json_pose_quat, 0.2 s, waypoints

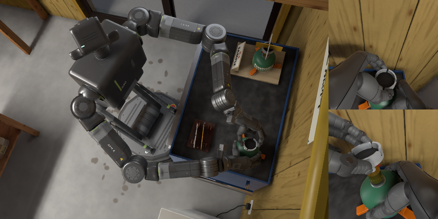R 659 -10 52, -1 77 -64, 100 3 2, 94, tips 20 -10 123, 22 99 125, 4 100 125, -12 98 122, -27 93 108. L 654 -7 160, 33 -57 -75, -87 -50 0, 47, tips 16 -16 124, 24 -79 125, 6 -78 125, -10 -42 56, -22 -42 51. Base. Camera 624 -323 1424, -26 21 -94, 86 50 -13
{"right": {"position": [0.659, -0.010, 0.052], "rotation": [0.297, -0.627, -0.653, -0.304], "gripper": 0.094, "thumb": [0.020, -0.010, 0.123], "index": [0.022, 0.099, 0.125], "middle": [0.004, 0.100, 0.125], "ring": [-0.012, 0.098, 0.122], "little": [-0.027, 0.093, 0.108]}, "left": {"position": [0.654, -0.007, 0.160], "rotation": [0.175, 0.810, -0.468, 0.307], "gripper": 0.047, "thumb": [0.016, -0.016, 0.124], "index": [0.024, -0.079, 0.125], "middle": [0.006, -0.078, 0.125], "ring": [-0.010, -0.042, 0.056], "little": [-0.022, -0.042, 0.051]}, "base": [0.000, 0.000, 0.000]}

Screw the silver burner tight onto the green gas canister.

{"right": {"position": [0.658, -0.011, 0.042], "rotation": [0.297, -0.630, -0.653, -0.298], "gripper": 0.079, "thumb": [0.015, 0.035, 0.124], "index": [0.021, 0.073, 0.127], "middle": [0.004, 0.086, 0.125], "ring": [-0.012, 0.091, 0.122], "little": [-0.028, 0.094, 0.107]}, "left": {"position": [0.655, -0.007, 0.158], "rotation": [0.182, 0.798, -0.492, 0.298], "gripper": 0.051, "thumb": [0.017, -0.014, 0.124], "index": [0.024, -0.081, 0.125], "middle": [0.007, -0.080, 0.125], "ring": [-0.011, -0.042, 0.056], "little": [-0.021, -0.041, 0.051]}, "base": [0.000, -0.001, 0.000]}
